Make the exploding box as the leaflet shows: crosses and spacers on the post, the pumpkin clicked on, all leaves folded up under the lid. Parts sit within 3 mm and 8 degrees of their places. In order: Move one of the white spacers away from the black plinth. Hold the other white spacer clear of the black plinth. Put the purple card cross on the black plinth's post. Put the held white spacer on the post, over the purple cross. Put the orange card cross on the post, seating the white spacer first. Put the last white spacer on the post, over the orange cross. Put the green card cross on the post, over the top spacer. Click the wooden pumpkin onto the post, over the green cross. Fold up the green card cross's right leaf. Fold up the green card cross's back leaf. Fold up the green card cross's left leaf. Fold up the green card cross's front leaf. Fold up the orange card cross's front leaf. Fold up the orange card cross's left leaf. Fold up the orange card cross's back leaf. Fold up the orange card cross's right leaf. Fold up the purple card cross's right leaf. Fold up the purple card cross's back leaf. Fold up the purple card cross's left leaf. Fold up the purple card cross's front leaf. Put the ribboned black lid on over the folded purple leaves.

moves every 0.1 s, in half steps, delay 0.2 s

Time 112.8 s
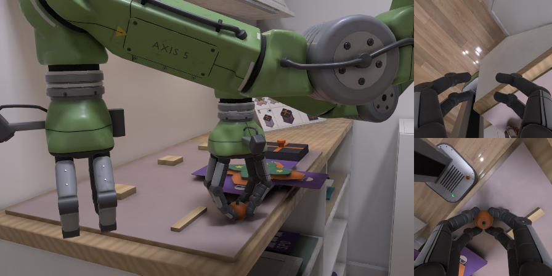C511 R510560405501600500406501467013t520487646i518517646m482510645r482491644e575518440 L462547355500600500465500594038t519527630i518473631m482473631r482527630e537501364

R503454500e496464498 Le500502500
R503462500t499513494m500487495
R503478500i500480492
hold
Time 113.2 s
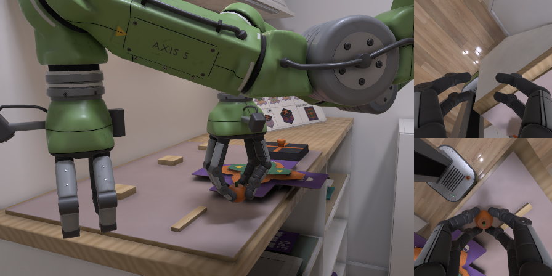C511 R509552405500600500406500467013t520488646i518517646m482510645r482492644e574513439 L462547355500600500465500594038t519527630i518473631m482473631r482527630e537502364

Rt498514494i500479491m500490495r500509496
hold
L503496500
R503488500i501480492m501490496r501508497e501484502 L503486500
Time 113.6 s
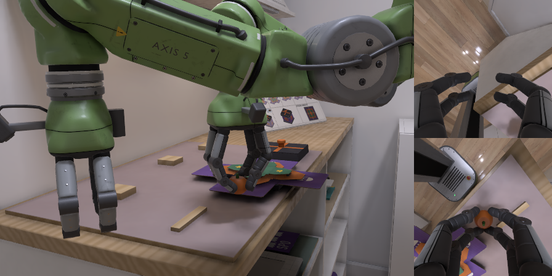C511 R509549405501600500406501467013t520488646i518517646m482509645r482494644e574511439 L462547355500600500465500594038t519527630i518473631m482473631r482527630e537502364

R503472500e501468502 L503472500
R503456500e500458500 L504458502e497462500
R504454502e500456500 L504454502e497458500
R504458502t498514493i501480491m501490496r501508497e500460500 L503458500e497460500
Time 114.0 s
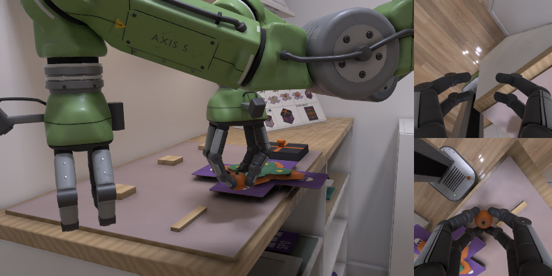C511 R509546405501600500406501467013t520487646i518517646m482509645r482494644e574507439 L462544355500600500465500594038t519527630i518473631m482473631r482527630e537499364

R503474500e499476498 L503472500e497474500
Re498492497 Le497492500
R501498502
hold
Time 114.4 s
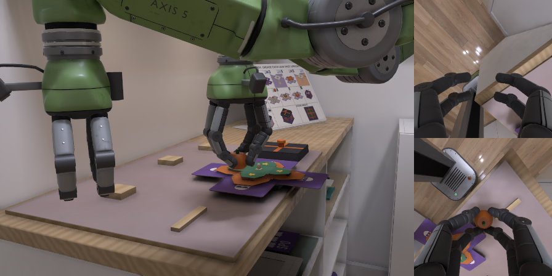C511 R510539405501600500406500467013t520488646i518517646m482509645r482494644e574500439 L462536355500600500465500594038t519527630i518473631m482473631r482527630e537491364

Ri501479491m501490496r501507497
Ri501479491m501490496r501507497
Ri501479491m501490496r501507497 B500496500
Rt498515493i501479490m501490495r501507497 B500485500
